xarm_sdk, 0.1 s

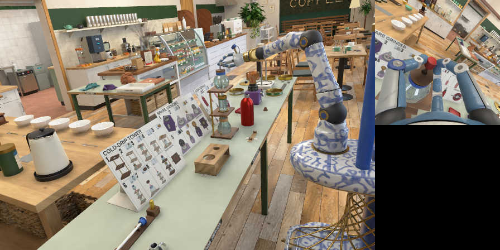R 674 -278 1266, 98 -1 -18, -1 -100 0, 11, tips 0 -30 146, 6 2 146, -5 2 146. Base. Camera 84 1285 1535, 46 -81 -36, -89 -45 -12
arm.set_servo_cartesian([674.2, -278.4, 1265.5, 179.7, -79.7, -0.1])
arm.set_gripper_position(68)
arm.move_thumb(0.0, -30.0, 146.0)
arm.move_index(5.7, 1.8, 145.5)
arm.move_middle(-4.6, 1.8, 146.3)
base.move(0.0, 0.0, 0.0)

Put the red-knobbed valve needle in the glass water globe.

arm.set_servo_cartesian([673.4, -277.3, 1256.3, 179.7, -79.6, -0.1])
arm.set_gripper_position(96)
arm.move_thumb(0.0, -12.7, 139.3)
arm.move_index(-14.2, -8.0, 130.3)
arm.move_middle(17.3, -10.3, 130.0)
